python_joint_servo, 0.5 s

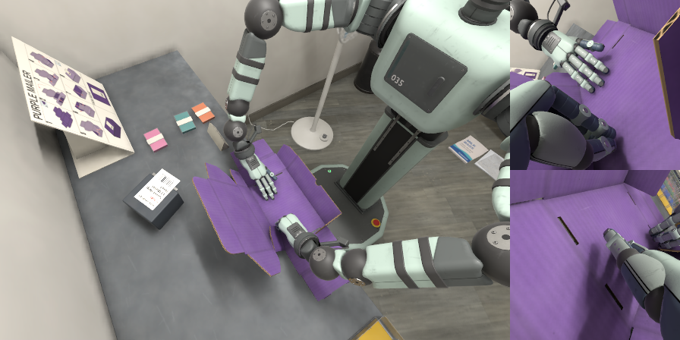R joints 99 19 16 83 -18 -28 -102, 470 -134 770, 0 0 -100, -9 100 0, 25, tips 46 87 62, 23 121 81, 3 130 84, -15 122 82. L joints 91 27 40 79 -8 -33 -106, 490 63 801, -2 -24 -97, 1 97 -24, 0, tips 12 -33 104, 18 -40 105, 4 -41 105, -10 -41 102. Torso joints 743. Base. Camera 689 197 1510, -27 -43 -86, -85 53 0
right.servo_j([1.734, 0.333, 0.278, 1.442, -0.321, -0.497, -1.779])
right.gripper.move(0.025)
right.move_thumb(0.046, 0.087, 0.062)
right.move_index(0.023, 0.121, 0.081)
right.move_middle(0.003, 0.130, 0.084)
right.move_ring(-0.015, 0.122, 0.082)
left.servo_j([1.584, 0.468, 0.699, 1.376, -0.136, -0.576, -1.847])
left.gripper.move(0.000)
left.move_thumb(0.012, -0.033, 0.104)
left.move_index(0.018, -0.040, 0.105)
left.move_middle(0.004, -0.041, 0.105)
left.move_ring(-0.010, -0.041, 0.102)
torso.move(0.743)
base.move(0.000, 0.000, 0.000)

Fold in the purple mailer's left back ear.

right.servo_j([1.728, 0.285, 0.261, 1.434, -0.260, -0.470, -1.754])
right.gripper.move(0.011)
right.move_middle(0.003, 0.101, 0.106)
right.move_ring(-0.015, 0.120, 0.083)
left.servo_j([1.445, 0.657, 0.761, 1.254, -0.347, -0.846, -1.883])
left.move_thumb(0.012, -0.037, 0.103)
left.move_index(0.019, -0.041, 0.105)
left.move_middle(0.004, -0.040, 0.105)
left.move_ring(-0.010, -0.042, 0.102)
